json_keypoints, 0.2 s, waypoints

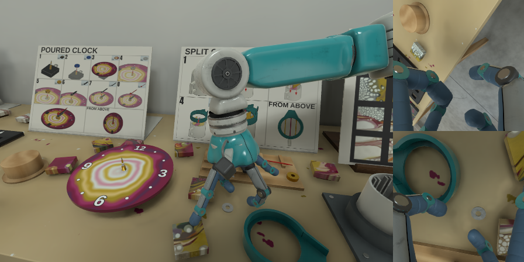R 316 -253 893, -27 -7 -96, 96 -4 -27, 38, tips 0 -26 111, 94 0 110, 0 25 111, -92 0 112. L 481 203 1005, 50 -9 -86, -74 -57 -36, 32, tips 0 26 122, 19 0 91, 0 -20 123, -19 0 91. Base. Head -34 27. Camera 152 -51 1152, 74 -49 -45, -55 -83 0
{"right": {"points": [348.7, -244.5, 1008.2, 288.3, -252.0, 900.8, 344.1, -254.4, 885.2], "thumb": [0.0, -26.2, 111.3], "index": [94.4, 0.0, 110.2], "middle": [0.0, 25.2, 111.3], "ring": [-92.4, 0.0, 111.8]}, "left": {"points": [421.3, 213.7, 1109.1, 461.5, 187.9, 995.9, 500.1, 217.9, 1015.0], "thumb": [0.0, 25.9, 122.2], "index": [19.4, 0.0, 91.0], "middle": [0.0, -19.9, 122.9], "ring": [-19.4, 0.0, 91.0]}, "base": [0.0, 0.0, 0.000], "head": [-0.585, 0.471]}

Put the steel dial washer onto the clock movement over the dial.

{"right": {"points": [344.4, -246.2, 1008.1, 306.3, -242.7, 891.6, 353.8, -258.1, 886.4], "thumb": [0.0, -23.9, 110.8], "index": [96.8, 0.0, 108.7], "middle": [0.0, 20.7, 110.2], "ring": [-95.6, 0.0, 108.3]}, "left": {"points": [421.1, 213.9, 1109.3, 461.5, 187.8, 996.4, 499.1, 217.5, 1014.6], "thumb": [0.0, 24.9, 121.5], "index": [18.9, 0.0, 92.1], "middle": [0.0, -19.8, 122.4], "ring": [-18.9, 0.0, 92.1]}, "base": [-0.1, -0.1, 0.001], "head": [-0.584, 0.471]}
